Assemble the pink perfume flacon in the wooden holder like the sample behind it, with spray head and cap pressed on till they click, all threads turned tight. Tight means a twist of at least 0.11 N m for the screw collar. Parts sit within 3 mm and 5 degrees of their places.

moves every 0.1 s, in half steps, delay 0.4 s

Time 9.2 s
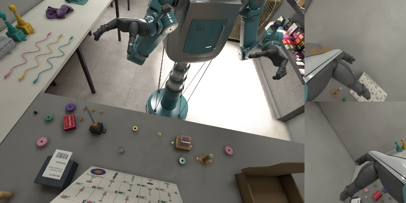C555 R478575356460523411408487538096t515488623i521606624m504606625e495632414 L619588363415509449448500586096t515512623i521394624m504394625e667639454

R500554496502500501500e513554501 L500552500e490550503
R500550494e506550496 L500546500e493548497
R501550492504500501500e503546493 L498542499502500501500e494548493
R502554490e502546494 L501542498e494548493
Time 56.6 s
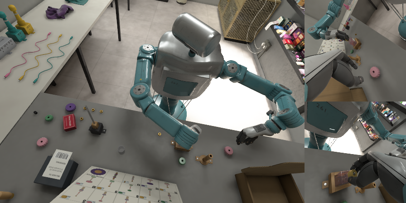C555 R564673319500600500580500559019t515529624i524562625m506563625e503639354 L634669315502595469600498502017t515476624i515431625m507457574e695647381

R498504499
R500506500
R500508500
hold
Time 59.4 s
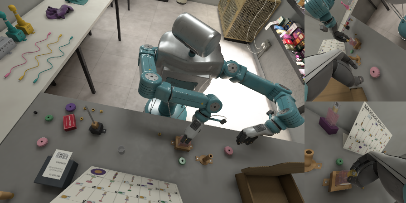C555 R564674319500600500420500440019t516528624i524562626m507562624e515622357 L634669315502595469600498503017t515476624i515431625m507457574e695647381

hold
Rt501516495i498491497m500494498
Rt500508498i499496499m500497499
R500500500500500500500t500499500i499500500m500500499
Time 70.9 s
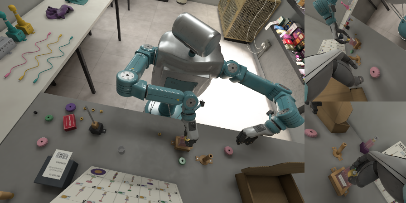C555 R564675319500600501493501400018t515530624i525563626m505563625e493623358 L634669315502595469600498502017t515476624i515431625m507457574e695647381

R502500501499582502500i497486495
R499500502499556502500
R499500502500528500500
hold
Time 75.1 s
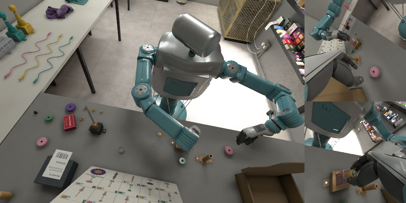C555 R564675319500600500577500564022t515527624i524564625m506564625e504639354 L634669315502595469600498502017t515476624i515431625m507457574e695647381

R500502500500558500500e426506507
R500502500498592499500
R498500499498604499500t503519494m499491497
R501500498501604498500t503522493i498489496m499490496
R500500500501600498500t503524491i498487495m499489495e436466524
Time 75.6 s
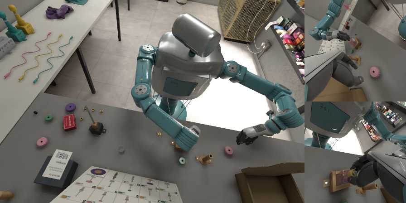C555 R564675319500600500583500555019t515529624i524563625m507564625e498640355 L634669315502595469600498502017t515476624i515431625m507457574e695647381

R500500500501596498500t503526490m499489495
R500500500501596498500
R502502501501598498500i498487496e501472503
R502500501500600500500
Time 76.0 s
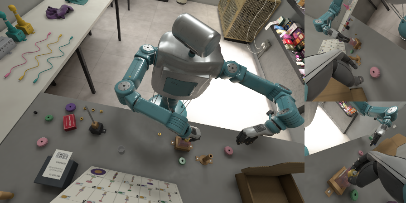C555 R564675319499600500597501477019t515530624i524563625m506563625e480636359 L634669315502595469600498502017t515476624i515431625m507457574e695647381

R501500498500604500500
R501500498498606499500
R501500498498606499500
R501500498501606498500e588474486
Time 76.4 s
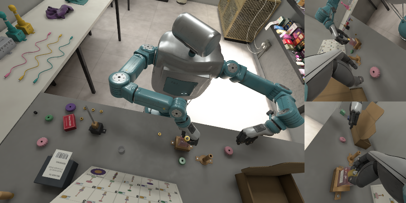C555 R564675320500600501567501425018t515530624i524563625m505563624e479629360 L634669315502595469600498502017t515476624i515431625m507457574e695647381

R500500500501604498500
R500500500500594500500e587488494
R500500500499580502500
R500500500499564502500
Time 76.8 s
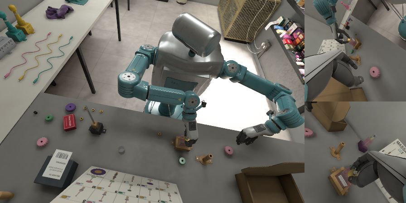C555 R564675319500600500497500400018t515530624i524563625m505563625e494624357 L634669315502595469600498502017t515476624i515431625m507457574e695647381

R500500500500552500500
R500500500500542500500
R500500500500534500500
R500500500500520500500t506524491i497486495m500488495
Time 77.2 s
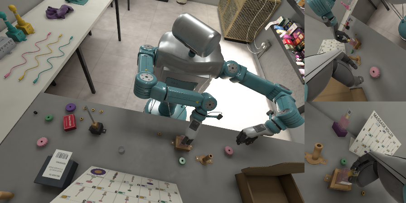C555 R564675319500600500434500425018t514530624i524563625m505564625e510623356 L634669315502595469600498502017t515476624i515431625m507457574e695647381

hold
hold
hold
Rt508525491
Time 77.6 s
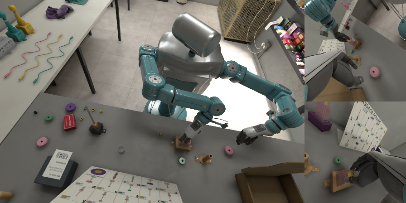C555 R564675319500600500418500442018t512531624i524562625m505564625e516625356 L634669315502595469600498502017t515476624i515431625m507457574e695647381

hold
hold
R498500499500512500500
R498500499500522500500e520492504
R500500500500520500500t509525491
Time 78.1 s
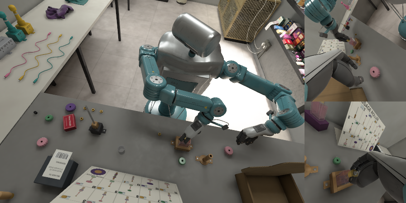C555 R564675319500600500418500443018t512530624i524562625m506564625e516625356 L634669315502595469600498502017t515476624i515431625m507457574e695647381

hold
hold
hold
hold
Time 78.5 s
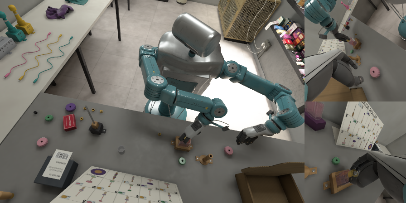C555 R564675319500600500413500451018t512530624i524562625m506564625e519624357 L634669315502595469600498502017t515476624i515431625m507457574e695647381

Rt505513497i499493498m500494498
Rt499500500i500499500m500499500
R500500500500502500500t500499500i500501500m500501500
R500496500t501499500i500502500m500502500
R499480502500502500500t501499500i500503500m500502500
R498456506t501498500i500503500m500503500e499468508
R495432524496502499500t502492500i499509500m500508500e487440516
R487416544494500498500t502491500i499510500m500508500e476418523
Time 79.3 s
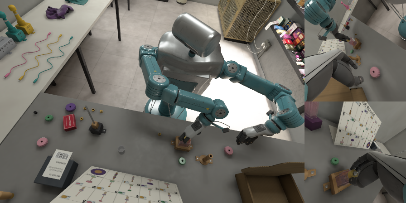C555 R564675319500600500412500453022t511527624i524564625m506566625e519624357 L634669315502595469600498502017t515476624i515431625m507457574e695647381

R468412558492500499500t502493500e455410532
R448416561492502499500t502497500i500503500e439402545
R427430559492502499500e426396561
R410442557492502499500e415404572
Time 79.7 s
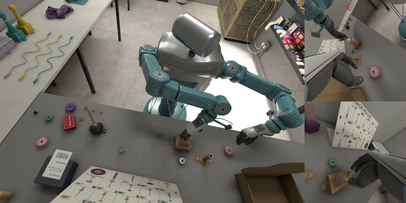C555 R563662324501600498411500453036t513521624i524572625m506573625e516613360 L634669315502595469600498502017t515476624i515431625m507457574e695647381

R399454554492502499500m501500500e401436564
R393466548491502501500e399456565
R389478542493502501500e399468569
R387484541492502503500e398484567
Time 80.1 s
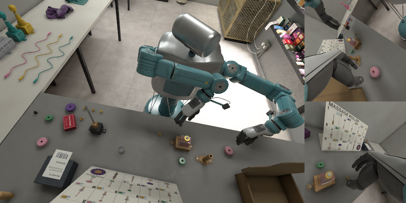C555 R549647336502600490411497454042t515518624i524575625m506575625e501592372 L634669315502595469600498502017t515476624i515431625m507457574e695647381

R384490536491502505500e398504561
R384496531493502506500e398518561
R385502529495502507500e400536557
R383504529494504509500e402548556
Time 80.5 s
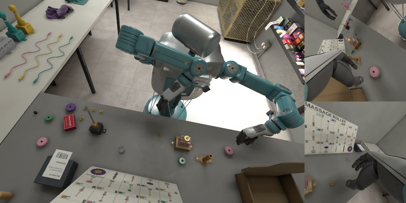C555 R526641345502599483411494456042t515518624i524575625m507575625e479586386 L634669315502595469600499502017t515476624i515431625m507457574e695647381

R382508526496504509500e408556562
R383510522498504510500
R384514520497504512500
R385516519499504513500
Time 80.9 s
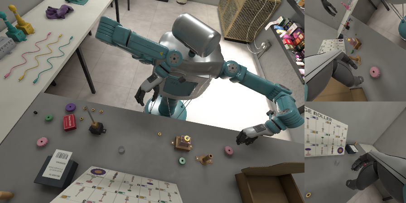C555 R504641350498598479410489457042t515518624i524575625m507575625e458592398 L634669315502595469600498502017t515476624i515431625m507457574e695647381

R383518518502504512500
R384520516503504510500e452588578
R385524512503502510500
R386524510503502510500
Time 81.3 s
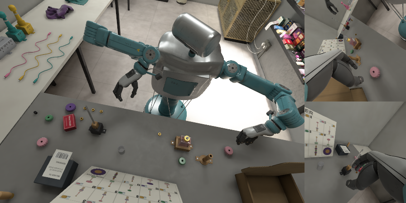C555 R479643355490597477410482460042t515518624i524575625m507575625e441608413 L634669315502595469600498502017t515476624i515431625m507457574e695647381

R384528510503504508500
R382528509504504506500
R383530507504504506500e499566556
R382532504504504506500e504544553 Le500494500
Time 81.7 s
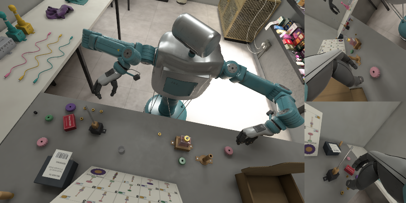C555 R451648358483596479411476461042t515518624i524575625m507575625e432627428 L634669315502595469600498502017t515476624i515431625m507457574e695647381

R383532503504502506500
R383536501505502504500
R385536497503502503500
R385538497501502503500
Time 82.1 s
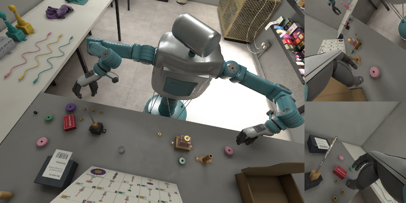C555 R430654360480596483411475462042t515518624i524575625m507575625e432642440 L634669315502595469600498502017t515476624i515431625m507457574e695646382

R386540495501502503500
R386542493e500502496
R388544490500500500500e497498481
R389544488500500500500
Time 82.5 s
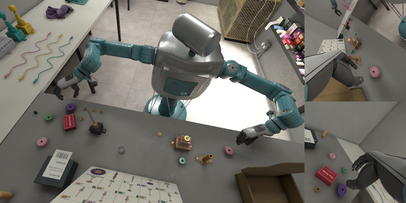C555 R405662360478597487411474463042t515518624i524575625m507575625e433645446 L634669315502595469600498502017t515476624i515431625m507457574e695646382

R394544486500502500500
R399546483
R412542482498500499500
R427536484498500499500
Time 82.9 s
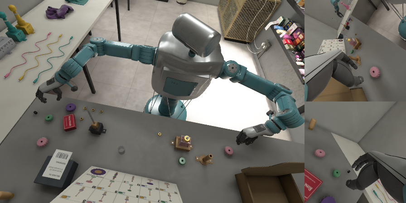C555 R379672359478597489410475463042t515518624i524575625m507575625e433645443 L634669315502595469600498502017t515476624i515431625m507457574e695647381

R441528485
R457520485
R477510488
hold
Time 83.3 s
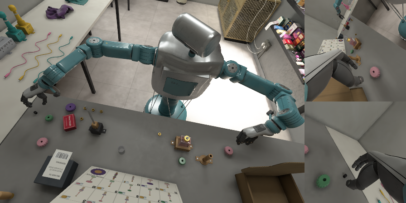C555 R362681358478597490410476463042t515518624i524575625m507575625e431640433 L634669315502595469600498502017t515476624i515431625m507457574e695647381

R499498497
hold
hold
hold
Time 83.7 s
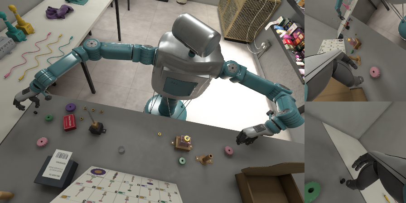C555 R354685356478597490410476464042t515518624i524575625m507575625e431639427 L634669315502595469600498502017t515476624i515431625m507457574e695647381

hold
R498518499507500488500t500505500i500495500m500495500
R499538497512500477500
R500546496512500477500t500505500
R499546497509500482500t500506499i500497499m500498499
R498538499t500501500i500499500m500499500
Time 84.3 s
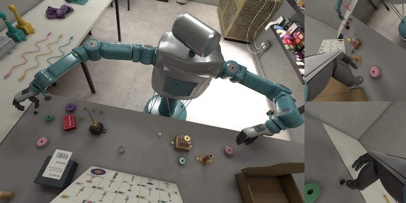C555 R354685355479597490410477464042t515518624i524575625m507575625e431638425 L634669315502595469600498502017t515476624i515431625m507457574e695647381

R498528499t500506499i500496499m500497499
R500514500t501513497i499493499m499493498
R499504502500502500500t500498501i500501501m500501501
Rt500494501i500504501
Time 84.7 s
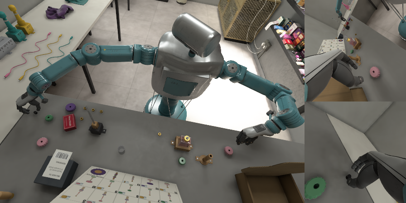C555 R354695355494600498408494462029t515525624i524569625m507570625e433639414 L634669315502595469600498502017t515476624i515431625m507457574e695647381

hold
hold
hold
hold
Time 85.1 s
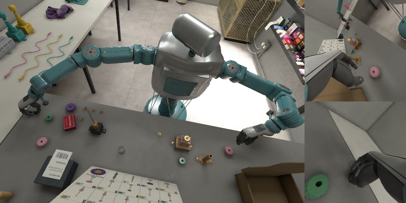C555 R354697355494600498407494463026t515527624i523568625m506568625e433640414 L634669315502595469600498502017t515476624i515431625m507457574e695647381

hold
Rt500505500i500495500m500494500
hold
Ri500495500m500494500
Rt500504501i500494500m500494500
Ri500495500m500494500
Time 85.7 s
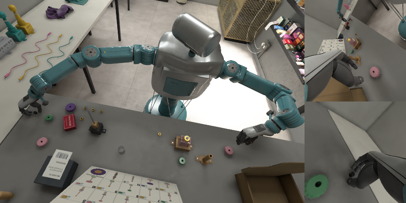C555 R354697355494600498407494463029t515525624i523569626m507569626e433640414 L634669315502595469600498502017t515476624i515431625m507457574e695647381

Rt500504500i500494500m500494500
Rt500506500i500494500m500494500
Rt500506500i500494500m500494500
Rt500503500i500494500
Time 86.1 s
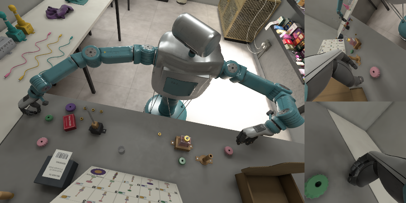C555 R354697355494600498407494463015t515530625i524561626m507560626e433640414 L634669315502595469600498502017t515476624i515431625m507457574e695647381

Rt500505498i500497499m499497498
Rt501513495i499495497m499494496
Rt502521492i498493496m499491495
Rt501516495i498494498m500493497
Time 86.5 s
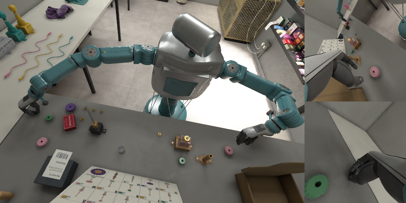C555 R354697355494600498407494463008t515533626i524556626m507555627e433640414 L634669315502595469600498502017t515476624i515431625m507457574e695647381

hold
R502488501t500514496i499493498
R502468505500498500500m499492496
R511440515499496502500
